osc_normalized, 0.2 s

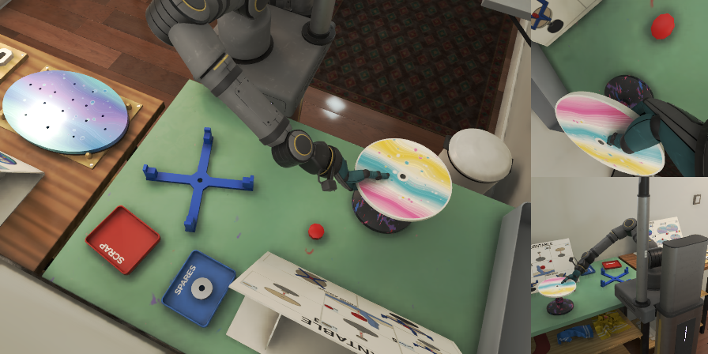R 295 441 134, -42 90 10, -4 9 -100, 2, tips 12 31 105, 18 45 106, 4 46 105. Base. Camera 759 361 851, -44 -18 -88, -42 91 3

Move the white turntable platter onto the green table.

[-0.003, 0.002, 0.050, 0.000, 0.000, 0.000, 1.00, 0.000, 0.000, 0.000, 0.000, 0.000, 0.000, 0.000, 0.000, 0.000, 0.000, 0.000, 0.000]
